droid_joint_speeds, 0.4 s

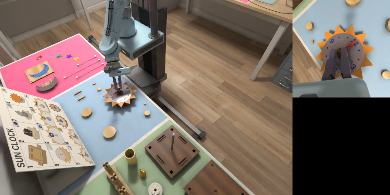R joints -66 40 -24 107 -54 -26 -112, 461 487 889, 37 60 -71, 85 -52 -1, 11. Torso joints 461. Base. Camera 696 1041 1525, -36 -50 -79, -76 65 -6

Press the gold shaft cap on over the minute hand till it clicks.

[-0.01, 0.03, -0.01, 0.00, 0.04, -0.02, -0.03, 0.71, 0.000, 0.000, 0.000, 0.000]
